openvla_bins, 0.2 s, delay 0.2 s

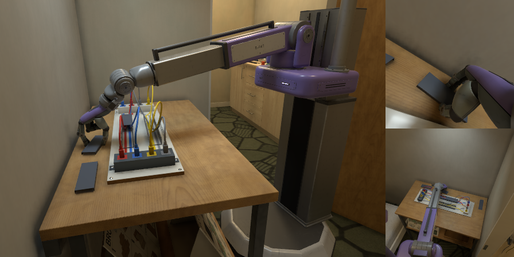R -337 46 877, 0 94 35, -100 2 -6, 38, tips 15 17 122, 23 71 123, 6 70 123, -8 30 72, -17 31 64. Base. Camera 349, 0 -94 -35

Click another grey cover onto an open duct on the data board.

128 124 126 128 128 128 65 128 128 128 128 128 128 128 128 128 128 128 127 128 128 127 128 128 128
